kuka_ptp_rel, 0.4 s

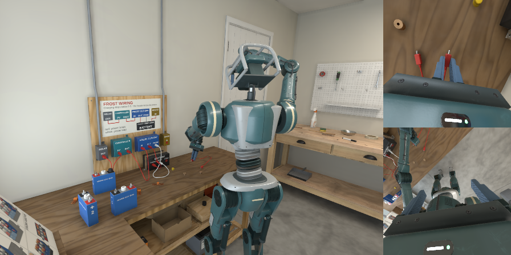R joints 159 21 -114 80 -30 108 -126, 337 -103 638, 0 0 -100, 0 -100 0, 110. L joints 60 1 -62 35 42 -98 152, 543 146 57, -19 30 -93, 85 53 -1, 13. Torso joints 492. Base. Camera -898 559 654, 94 -26 -22, -26 -97 3

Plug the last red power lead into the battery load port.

R: PTP_REL {A1 0.03, A2 -0.02, A3 0.02, A4 -0.11, A5 0.02, A6 0.10, A7 -0.02}
L: PTP_REL {A1 2.66, A2 11.72, A3 -5.07, A4 13.35, A5 1.68, A6 1.34, A7 -22.95}
L: GRIP(0.0)
